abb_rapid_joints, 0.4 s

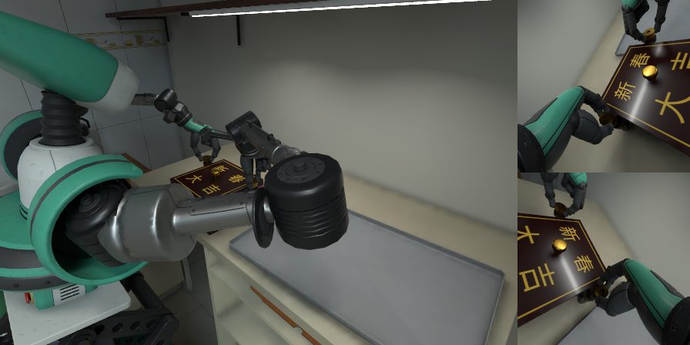R joints 123 56 -102 126 79 -58 43, 466 -81 122, -1 0 -100, 84 55 -1, 18, tips 15 31 124, 25 63 125, 6 64 125, -10 42 56, -22 42 51. L joints 129 69 -110 125 88 -55 23, 476 162 120, 0 0 -100, -81 59 1, 18, tips 17 -29 124, 24 -63 125, 6 -63 125, -10 -42 56, -22 -42 51. Torso joints 189. Base. Camera -15 -643 529, 60 66 -46, 73 -68 -3
T_ROB_R: MoveAbsJ [122.8,55.8,-102.4,126.2,79.3,-58.5,42.9], vmax, fine, tool0;
T_ROB_R: g_MoveTo 18.0;
T_ROB_R: Set_thumb [14.8,30.8,123.8];
T_ROB_R: Set_index [24.6,63.4,125.2];
T_ROB_R: Set_middle [5.8,64.2,125.2];
T_ROB_R: Set_ring [-10.3,42.0,56.3];
T_ROB_R: Set_little [-21.9,41.8,51.3];
T_ROB_L: MoveAbsJ [129.2,69.0,-110.4,125.2,87.9,-54.8,22.8], vmax, fine, tool0;
T_ROB_L: g_MoveTo 18.5;
T_ROB_L: Set_thumb [16.6,-29.4,123.9];
T_ROB_L: Set_index [23.8,-62.8,125.2];
T_ROB_L: Set_middle [6.0,-62.9,125.4];
T_ROB_L: Set_ring [-10.4,-42.1,55.7];
T_ROB_L: Set_little [-22.0,-41.7,50.8];
Set_torso [188.7];
Set_base [0.0,0.0,0.0];

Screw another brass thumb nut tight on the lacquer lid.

T_ROB_R: MoveAbsJ [126.9,40.5,-104.3,125.7,71.3,-85.6,98.5], vmax, fine, tool0;
T_ROB_R: g_MoveTo 3.3;
T_ROB_R: Set_thumb [17.8,55.6,114.2];
T_ROB_R: Set_index [21.8,49.6,120.4];
T_ROB_R: Set_middle [5.5,49.9,119.2];
T_ROB_R: Set_ring [-10.5,42.3,56.2];
T_ROB_R: Set_little [-21.3,41.4,51.7];
T_ROB_L: MoveAbsJ [119.4,63.5,-102.6,107.2,123.3,-63.1,-44.2], vmax, fine, tool0;
T_ROB_L: g_MoveTo 3.5;
T_ROB_L: Set_thumb [15.6,-54.4,114.9];
T_ROB_L: Set_index [21.8,-50.7,121.2];
T_ROB_L: Set_middle [5.5,-48.9,119.4];
T_ROB_L: Set_ring [-10.6,-42.4,55.6];
T_ROB_L: Set_little [-21.5,-41.7,50.7];
Set_base [0.0,0.2,0.0];
